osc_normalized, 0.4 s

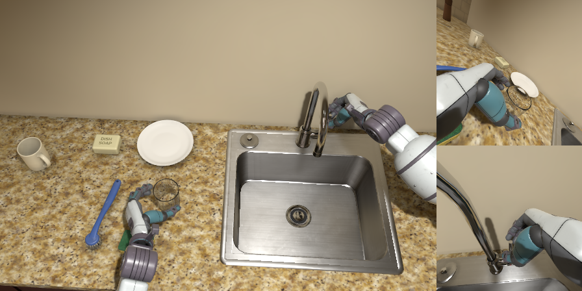R 691 -767 139, 51 26 -82, 45 -89 0, 30, tips 21 32 153, 30 83 155, 6 83 154. L 851 -190 71, 19 -86 -48, -98 -22 0, 93, tips 22 -2 154, 30 -116 154, 6 -116 154. Camera 272 66 1202, 44 -37 -81, -66 -75 -1

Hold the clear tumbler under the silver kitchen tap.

[0.024, 0.008, -0.012, 0.000, 0.000, 0.000, 0.49, 0.000, 0.000, 0.000, 0.000, 0.000, 0.000, 0.000, 0.000, 0.000, 0.023, -0.111, -0.033, 0.000, 0.000, 0.000, -0.58, 0.000, 0.015, 0.000, 0.000, 0.007, 0.003, 0.000, 0.006, 0.000]
